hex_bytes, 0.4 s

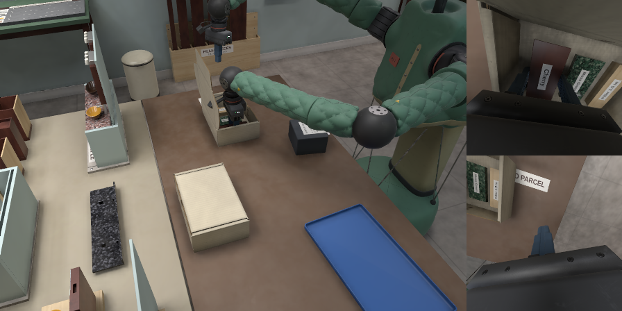R -80 683 1423, -6 99 -10, -73 3 68, 0. L -17 819 1116, 0 100 0, -29 0 96, 56. Base. Camera 845, -2 65 76, 100 2 0

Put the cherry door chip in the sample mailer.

7F98027FC800800800FFF7FC80388480080080098E800800800
